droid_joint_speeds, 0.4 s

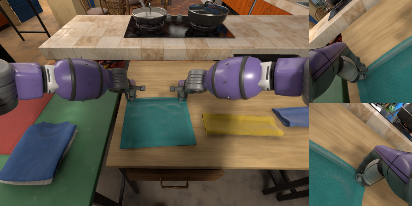R joints 113 29 -119 81 -133 44 -98, 629 -129 816, 1 0 -100, 100 0 1, 0, tips 16 42 122, 21 58 125, 4 56 124, -12 53 121. L joints 109 28 -112 81 46 -48 78, 628 110 817, 0 1 -100, -100 0 0, 0, tips 16 -36 125, 26 -48 125, 5 -50 126, -13 -47 122. Torso joints 426. Base. Head 0 49. Camera 166 0 1305, 66 0 -75, 0 -100 0

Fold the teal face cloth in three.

[0.05, 0.05, 0.02, 0.12, -0.05, 0.07, 0.07, 1.00, 0.000, 0.000, 0.000, 0.000, 0.000, 0.000, 0.000, 0.000, 0.000, 0.000, 0.000, 0.000, 0.03, 0.08, 0.03, 0.15, -0.11, -0.05, 0.10, 1.00, 0.000, 0.000, 0.000, -0.001, 0.003, -0.002, 0.000, 0.000, 0.000, 0.000, 0.000, 0.000, 0.000, 0.000, 0.000, 0.000, 0.00, 0.00]
